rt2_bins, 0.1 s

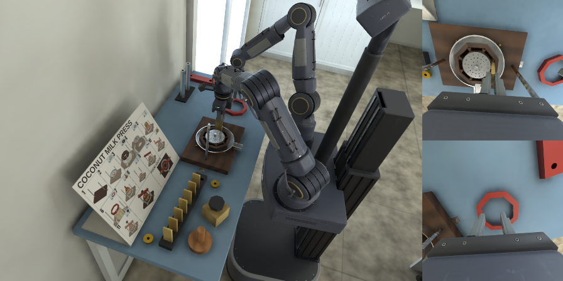R 368 -356 69, 0 0 -100, -39 -92 0, 34. L 398 -127 124, 0 0 -100, -13 -99 0, 7. Base. Camera 303 865 1005, 9 -69 -72, -98 -19 7

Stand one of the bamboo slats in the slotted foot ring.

0 128 128 128 128 128 128 175 128 128 128 128 128 128 204 128 128 128
